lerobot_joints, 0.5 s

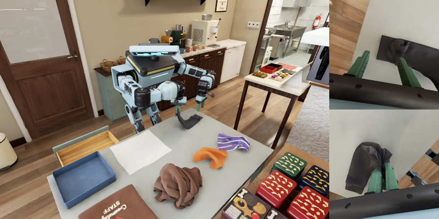R joints 116 16 -94 112 90 -86 140, 381 -7 934, -1 1 -100, -69 -72 0, 8. L joints 87 51 -68 123 76 -99 79, 410 224 893, 0 0 -100, 19 -98 0, 60. Torso joints 425. Base. Camera 1190 -839 1649, -65 56 -51, 65 76 0
{"right_j1.pos": 115.8, "right_j2.pos": 16.2, "right_j3.pos": -93.9, "right_j4.pos": 112.5, "right_j5.pos": 89.9, "right_j6.pos": -86.0, "right_j7.pos": 140.3, "right_grip.pos": 7, "left_j1.pos": 87.3, "left_j2.pos": 51.4, "left_j3.pos": -68.4, "left_j4.pos": 123.2, "left_j5.pos": 76.0, "left_j6.pos": -98.6, "left_j7.pos": 78.6, "left_grip.pos": 55, "t1.pos": 424.5, "forward.pos": 0.0, "left.pos": 0.0, "turn_left.pos": 0.0}

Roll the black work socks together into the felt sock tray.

{"right_j1.pos": 119.9, "right_j2.pos": 14.6, "right_j3.pos": -90.9, "right_j4.pos": 105.0, "right_j5.pos": 95.1, "right_j6.pos": -88.8, "right_j7.pos": 138.3, "right_grip.pos": 5, "left_j1.pos": 87.6, "left_j2.pos": 51.4, "left_j3.pos": -68.3, "left_j4.pos": 123.4, "left_j5.pos": 76.2, "left_j6.pos": -98.8, "left_j7.pos": 78.7, "left_grip.pos": 55, "t1.pos": 422.9, "forward.pos": -0.1, "left.pos": -0.1, "turn_left.pos": 0.0}
